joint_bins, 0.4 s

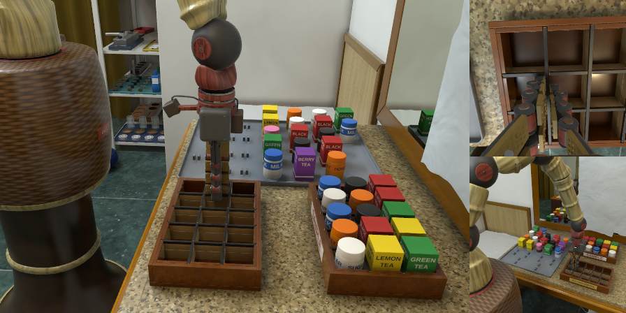R joints 24 28 39 87 1 26 -31, 531 -219 52, 0 1 -100, 10 -99 -1, 3. Torso joints 266. Base. Camera 658 -889 459, -12 89 -44, 99 15 2

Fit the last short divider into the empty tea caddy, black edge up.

128 128 128 128 128 128 128 29 128 128 128 128
